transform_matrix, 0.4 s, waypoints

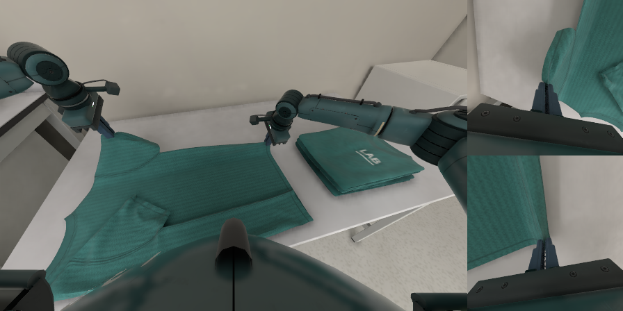R 583 -136 57, 35 9 -93, 91 23 36, 4. L 494 381 169, 25 6 -97, -93 -25 -25, 4. Base. Head 0 46. Camera 110 0 464, 70 0 -72, 0 -100 0
right matrix: -0.244 0.906 0.345 0.583 0.970 0.227 0.089 -0.136 0.002 0.357 -0.934 0.057; gripper: 0.004
left matrix: 0.258 -0.934 0.246 0.494 -0.966 -0.251 0.061 0.381 0.004 -0.254 -0.967 0.169; gripper: 0.004
base: 0.000 0.000 0.000
head: 0.000 0.799

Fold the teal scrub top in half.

right matrix: -0.243 0.866 0.437 0.570 0.970 0.216 0.110 -0.140 0.001 0.451 -0.893 0.061; gripper: 0.002
left matrix: 0.259 -0.914 0.312 0.445 -0.966 -0.246 0.083 0.369 0.001 -0.323 -0.946 0.183; gripper: 0.003
